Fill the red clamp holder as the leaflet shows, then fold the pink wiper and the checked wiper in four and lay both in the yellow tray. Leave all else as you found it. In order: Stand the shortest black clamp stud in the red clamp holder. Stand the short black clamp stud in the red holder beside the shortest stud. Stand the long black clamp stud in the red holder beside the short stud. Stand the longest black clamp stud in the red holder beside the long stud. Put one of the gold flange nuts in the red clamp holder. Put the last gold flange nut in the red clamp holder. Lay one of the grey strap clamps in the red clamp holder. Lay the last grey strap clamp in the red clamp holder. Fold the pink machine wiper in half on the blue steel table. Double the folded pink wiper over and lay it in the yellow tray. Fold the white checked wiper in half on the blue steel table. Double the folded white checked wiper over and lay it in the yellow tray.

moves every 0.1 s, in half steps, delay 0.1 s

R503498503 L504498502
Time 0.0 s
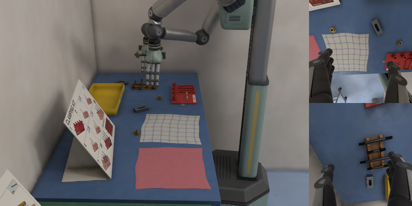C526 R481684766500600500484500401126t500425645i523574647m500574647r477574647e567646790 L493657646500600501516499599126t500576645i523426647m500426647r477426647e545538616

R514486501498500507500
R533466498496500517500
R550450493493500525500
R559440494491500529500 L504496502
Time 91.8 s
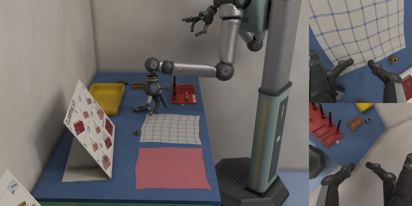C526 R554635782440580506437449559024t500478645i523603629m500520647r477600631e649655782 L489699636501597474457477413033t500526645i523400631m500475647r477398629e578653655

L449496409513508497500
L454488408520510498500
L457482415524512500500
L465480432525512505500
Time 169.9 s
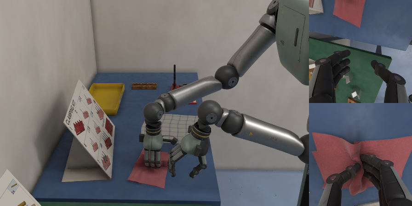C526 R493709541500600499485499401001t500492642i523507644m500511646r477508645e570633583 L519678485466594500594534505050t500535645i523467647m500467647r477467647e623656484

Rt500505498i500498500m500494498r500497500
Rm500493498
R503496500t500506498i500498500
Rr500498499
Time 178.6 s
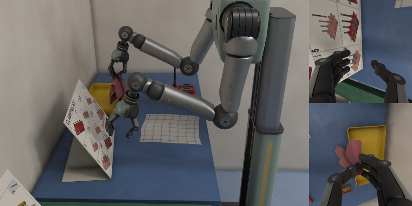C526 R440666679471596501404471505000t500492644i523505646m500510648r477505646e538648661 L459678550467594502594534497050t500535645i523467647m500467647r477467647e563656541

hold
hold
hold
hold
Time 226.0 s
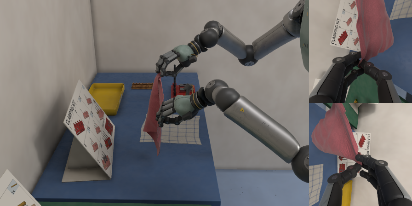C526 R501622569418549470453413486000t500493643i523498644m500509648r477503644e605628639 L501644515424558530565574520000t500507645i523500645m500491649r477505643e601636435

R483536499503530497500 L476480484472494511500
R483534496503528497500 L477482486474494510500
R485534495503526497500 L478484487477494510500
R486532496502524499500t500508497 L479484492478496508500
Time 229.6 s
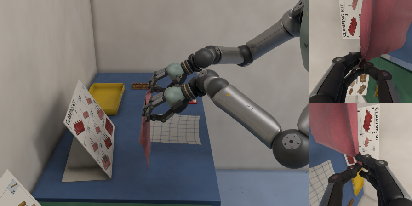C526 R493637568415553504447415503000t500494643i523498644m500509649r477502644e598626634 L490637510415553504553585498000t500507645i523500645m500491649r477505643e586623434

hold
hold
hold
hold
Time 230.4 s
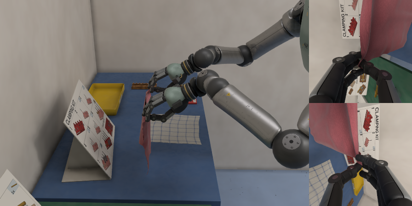C526 R493637568415553504447415503000t500494643i523498644m500509649r477502644e598626634 L490637510415553504553585498000t500507645i523500645m500491649r477505643e586623434

hold
hold
hold
Le505510506
L503498500e517528514
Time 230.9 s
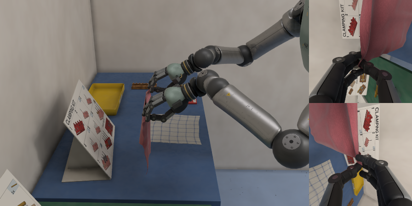C526 R493637568415553504447415503000t500494643i523498644m500509649r477502644e598626634 L490637510415553504553585498000t500507645i523500645m500491649r477505643e586623434

Le524538521
Le524538524
Le524536527
L503498500e522534528
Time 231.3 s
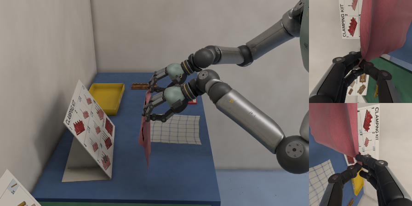C526 R493637568415553504447415503000t500494643i523498644m500509649r477502644e598626634 L490637510416554504553584498000t500507645i523500645m500491649r477505643e590630438

Le519530531
L503498500e519530534
Le519528537
Le517526541
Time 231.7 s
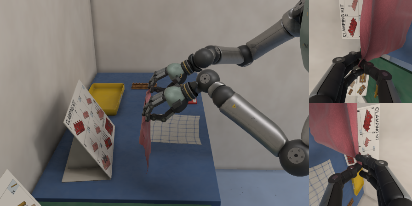C526 R493637568415553504447415503000t500494643i523498644m500509649r477502644e598626634 L490637511416553504553585498000t500507645i523500645m500491649r477505643e595637444

L503496500e516524542
L503498500e509516532
hold
hold
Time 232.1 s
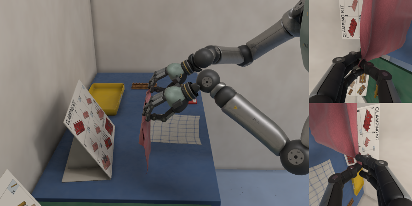C526 R493637568415553504447415503000t500494643i523498644m500509649r477502644e598626634 L490637511415553504553585498000t500507645i523500645m500491649r477505643e599642452

hold
hold
hold
hold
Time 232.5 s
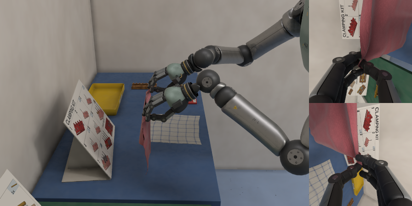C526 R493637568415553504447415503000t500494643i523498644m500509649r477502644e598626634 L490637510415553504553585498000t500507645i523500645m500491649r477505643e599642452

Re505510493
Re514526483
Re519532476
Re516530473
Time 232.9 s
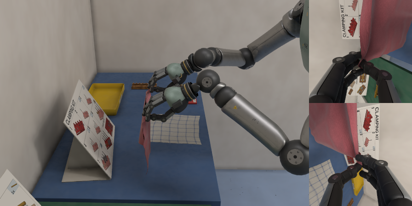C526 R493637568415553504447415503000t500494643i523498644m500509649r477502644e600629632 L490637511415553504553585498000t500507645i523500645m500491649r477505643e599642452

Re515528471
Re515528468
Re512526465
Re511524464
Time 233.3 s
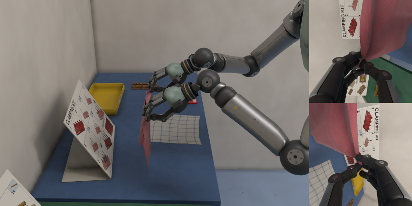C526 R493637568415553504447415503000t500494643i523498644m500509649r477502644e604636625 L490637511415553504553585498000t500507645i523500645m500491649r477505643e599642452

Re510524460
Re507518465
hold
R503498500
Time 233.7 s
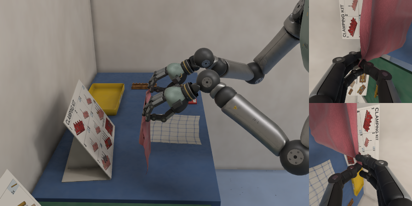C526 R493637568415553504447415503000t500494643i523498644m500509649r477502644e607642617 L490637510415553504553585498000t500507645i523500645m500491649r477505643e599642452

hold
hold
hold
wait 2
R474504501499500493500 L477502501499500493500
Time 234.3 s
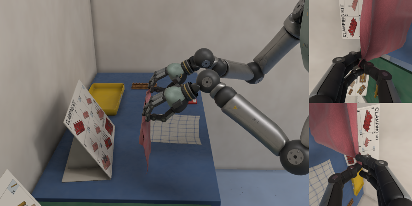C526 R493637568415553504447415503000t500494643i523498644m500509649r477502644e607641617 L490637510415553504553585498000t500507645i523500645m500491649r477505643e599642452

R446510502500500484500 L447508504500502484500
R428518502498498480500 L427516505500502479500
R420522503497498476500 L423520506499502477500
R433524500497498476500 L436520506499502477500
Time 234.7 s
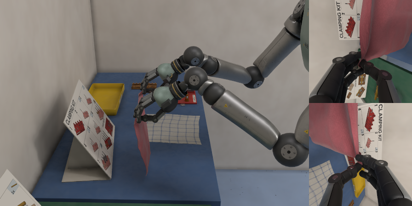C526 R483639569421561503439421503000t500494643i523498644m500509649r477502644e602642604 L480640511421561504561579497000t500507645i523500645m500491649r477505643e595642466

R456524498497498479500 L456522504500502479500
R487530498497500481500 L487528503501502480500
R511536498498500480500 L514536501501502480500
R530544501500500482500 L531544499498500480500
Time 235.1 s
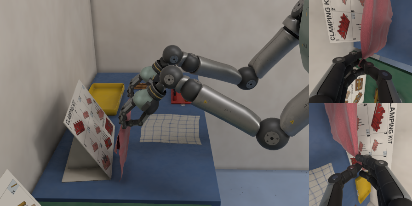C526 R472646568432574501427432504000t500494643i523497644m500509649r477502644e594637592 L470646512432574505573568497000t500507645i523501645m500491649r477505643e588637478

R540548497500500482500 L540548500497500481500
R548554498498500480500 L548552498500500482500
R553554496498500480500 L554554495501500480500
R558554497500500482500 L558556497498500480500
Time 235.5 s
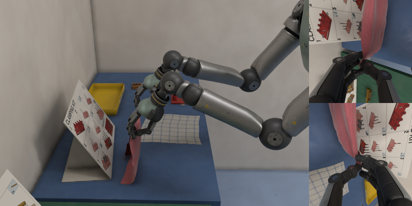C526 R481658568444583500417444504000t500494643i523497644m500510649r477502644e596640590 L478658512444583505583556496000t500507645i523501645m500491649r477505643e591640480

R564556497500500482500 L564556497498500480500
R565558499498500480500 L565558496498500480500
R565556499498500480500 L564556497498500480500
R565558496500500479500 L565558496499500477500
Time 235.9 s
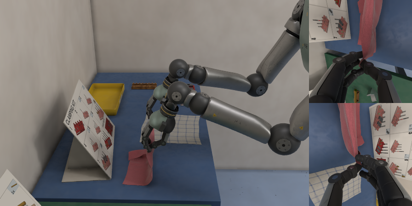C526 R494671567456590500410456505000t500494643i523497644m500510649r477502644e604645589 L492671511457590504590543496000t500507645i523501645m500491649r477505643e599645480

R565558496499500477500 L565558496499500477500
R564558497499500477500 L564556497499500477500
R564556497499500477500 L564556497499500477500
R565556499500500476500 L565558496499500477500
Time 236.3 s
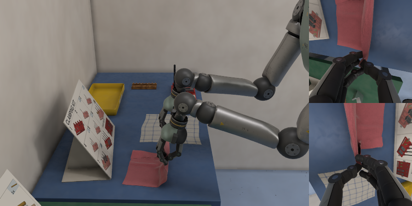C526 R508684567472596499404472505000t500495643i523497644m500510649r477502644e611648587 L506684510473596503596528495000t500507645i523501645m500491649r477505643e606648481

R567556497500500476500 L565556496499500477500
R564550497500500479500 L563548496500500479500
R558540497498500483500 L558540497498500483500
R554530498499500487500 L556530497499500487500
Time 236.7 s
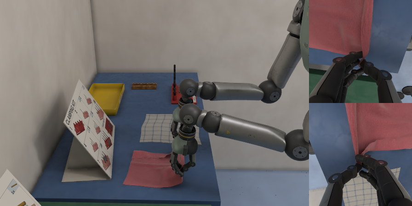C526 R522696566489599498401489505000t500495642i523497644m500510649r477502644e617651586 L520696509489599503599511495000t500507645i523501645m500491649r477505643e612651482

R551520498501500492500 L553520496501500492500
R550516499500500494500 L551514498499500493500
R544516499500500494500 L544516499
R524526500 L523526499500500497500
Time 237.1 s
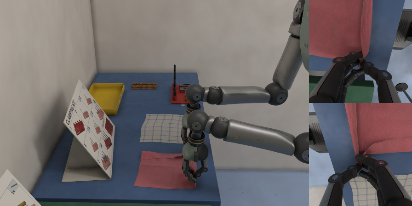C526 R534702565496600498400496505000t500495642i523497644m500510649r477502644e625653586 L532702509497600502600503495000t500507645i523501645m500491649r477505643e620653481

R503532500 L502532499
R497524500 L496522501
hold
L502498499
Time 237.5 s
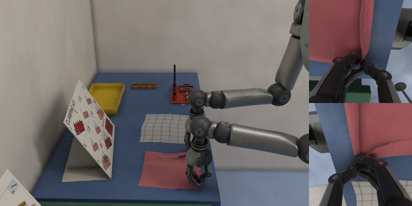C526 R536708565498600498400498505000t500495642i523497644m500510649r477502644e626654586 L534708509498600502600502495000t500507645i523501645m500491649r477505643e622654481

hold
hold
R501498502
hold
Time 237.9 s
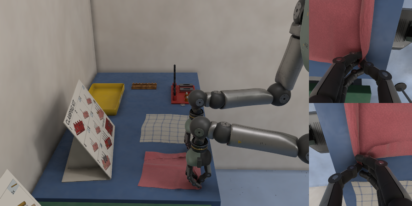C526 R536708565497600498400497505000t500495642i523497644m500510649r477502644e627654586 L534707509498600502600502495000t500507645i523501645m500491649r477505643e622654481

R498498501
hold
hold
hold
R503500500t500505498i500502501m500489495r500501501 L504500499t500490495i500501499m500513494r500497501
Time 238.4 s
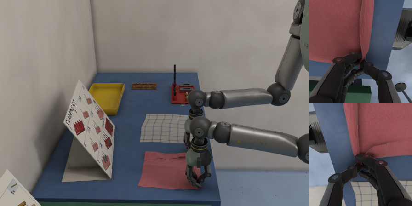C526 R536707565497600498400498505000t500495642i523497644m500510649r477502644e626654586 L534707509498600502600502495000t500507645i523501645m500491649r477505643e622654481

R506500500t500495500i500511502m500499497r500509502 Lt500501498i500491501m500502496r500487503
R507498499t500485502i500518502m500509497r500517502 L506498500t500513500i500482502m500489498r500478503
R508498501t500481503i500523503m500512498r500519502 L508498501t500518501i500484501m500488498r500476502
R508498501t500483502i500519501m500513499 L510496499t500518501i500484501m500486499r500482501
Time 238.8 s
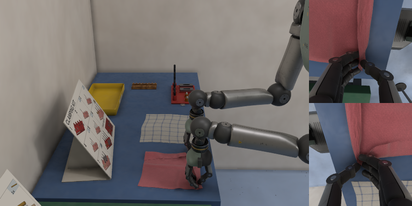C526 R537708565497600498400498505007t500488643i523508645m500513646r477513646e627654586 L535708509498600502600502495006t500511644i523490646m500487647r477491646e622654481

R508496501t500490501i500511501m500508500 L510496499t500511500i500490500m500492499
R509494498 L508496501t500505500m500497500
R507494499 L507494499i500497500
R507490499 L507490499
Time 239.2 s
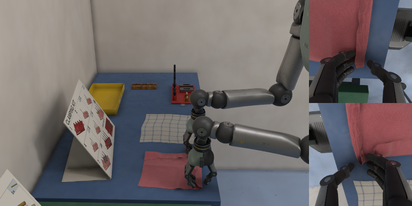C526 R538707565497600498400498505030t500475645i523522647m500523646r477523647e628654586 L536707509498600502600502495030t500525645i523478646m500477647r477478647e624654480

R507486499 L507488499
R506480500 L506480500
R504470502 L504468499t500502500i500498500m500498500r500498500
R502458499499502498500 L502456493t500505500i500494500m500495500r500494500
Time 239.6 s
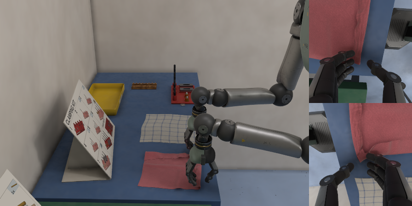C526 R539704565497600498400497505030t500475645i523522647m500523646r477523647e629655586 L537703509498600502600502495030t500525645i523477646m500477647r477477647e624655480

R500452497499506498500 L501452486t500508500i500491500m500491500r500491500
R493462492500516500500 L498460480t500508500i500491500m500491500r500491500
R486478491502528499500 L496474480498500501500t500506500
R484490488502536499500 L494484481500500503500r500497500
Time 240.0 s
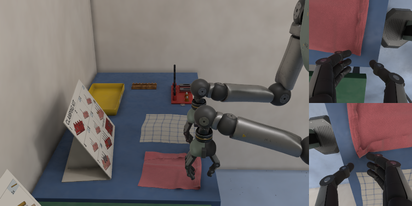C526 R538695564498600498401498514030t500475645i523522647m500523646r477523647e627654586 L537695505497600502600503495045t500532645i523469646m500469647r477469647e623654479

R483496486500538500500 L494492484500500503500
R485498486499536498500 L495494486500500503500
R485496486500536500500 L495492486500500503500
R485498486500536500500 L497492484500500503500
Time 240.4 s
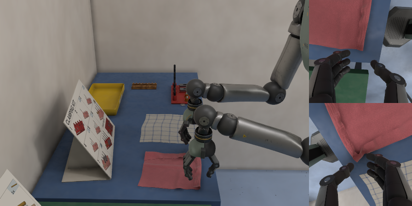C526 R534694562499600498409499541030t500475645i523522647m500523646r477523647e622652586 L535693502495600502600505495049t500534645i523467646m500467647r477467647e623654478

R484498488500538500500 L497494484500500503500
R484498488502536499500 L495494486500500503500
R484498488502536499500 L495494486500500503500
R484498488500536500500 L495494486498500504500
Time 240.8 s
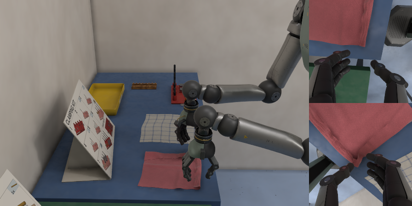C526 R530694559499600500424500565030t500475645i523522647m500523646r477523647e616651586 L533692498493600502600507495049t500534645i523467646m500467647r477467647e623655477

R487498488500536500500 L495494486498500504500
R487498488500538500500 L495492486500500503500
R484498488500538500500 L495492486500500503500
R484498488502536499500 L497492487500500503500
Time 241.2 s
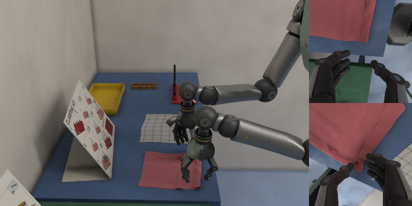C526 R526694556499600500445500584030t500475645i523522647m500523646r477523647e611648584 L532691495491600502599509495049t500534645i523467646m500467647r477467647e623655476

R484498488502536499500 L495494486500500503500
R485498486501536502500 L495494486500500503500
R485498486501536502500 L495494486498500504500
R485498489500536500500 L497492484
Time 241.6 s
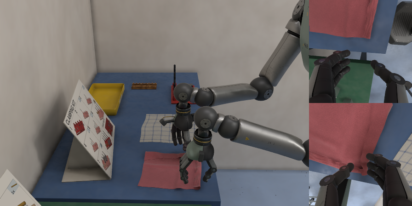C526 R522694553500600501471499596030t500475645i523522647m500523646r477523647e606646582 L530689492489599501599511495049t500534645i523467646m500467647r477467647e623655475

R484496488500536500500 L497492484500500503500
R485498486503538500500 L495492486500500503500
R485498489503536500500 L495494488500500503500
R492498494500520500500 L499496493
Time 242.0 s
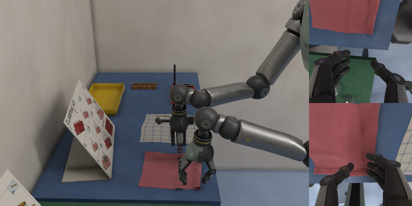C526 R519694550501600502499498600030t500475645i523522647m500523646r477523647e601642578 L529688488487599501599513495049t500534645i523467646m500467647r477467647e623655474

L502498499498500501500
hold
hold
hold
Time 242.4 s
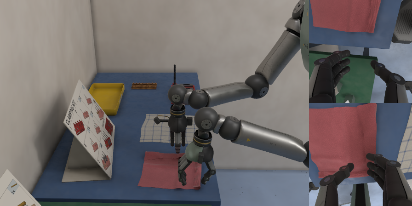C526 R518694549501600501505499600030t500475645i523522647m500523646r477523647e600641577 L529688487486599500599514495049t500534645i523467646m500467647r477467647e623655474

hold
L501498502
hold
L503498503
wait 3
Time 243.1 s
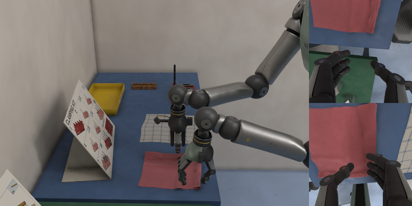C526 R518694549501600501504499600030t500475645i523522647m500523646r477523647e600641577 L529688488486599500599514495049t500534645i523467646m500467647r477467647e623655474

B504500500
B514500500
B526500501
B535500501
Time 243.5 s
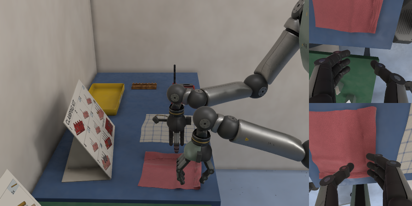C526 R515694550500600502504498600030t500475645i523522647m500523646r477523647e597641577 L526687488486599500599514495049t500534645i523467646m500467647r477467647e621655474

B536500501
B530500501
R508494501 B518500500
hold
